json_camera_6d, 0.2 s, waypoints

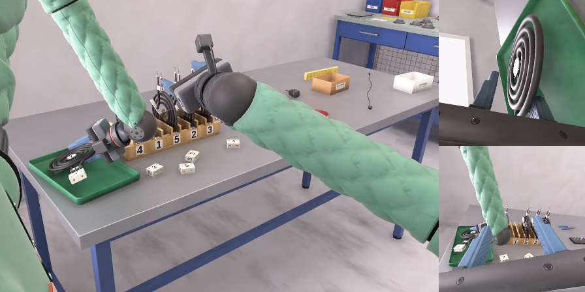R -75 -142 850, -48 -33 81, 80 -55 26, 62. L -392 20 1176, -89 36 29, 44 83 33, 40. Camera 590, 2 -90 -43
{"right": {"position": [-0.075, -0.142, 0.850], "rotation": [-0.360, -0.771, -0.525, 0.798, -0.546, 0.255], "gripper": 0.062}, "left": {"position": [-0.392, 0.020, 1.176], "rotation": [0.124, -0.427, 0.896, 0.443, 0.832, 0.335], "gripper": 0.040}}

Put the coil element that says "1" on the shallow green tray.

{"right": {"position": [-0.076, -0.142, 0.850], "rotation": [-0.360, -0.771, -0.525, 0.798, -0.546, 0.255], "gripper": 0.062}, "left": {"position": [-0.387, 0.022, 1.176], "rotation": [0.123, -0.423, 0.898, 0.465, 0.824, 0.325], "gripper": 0.040}}
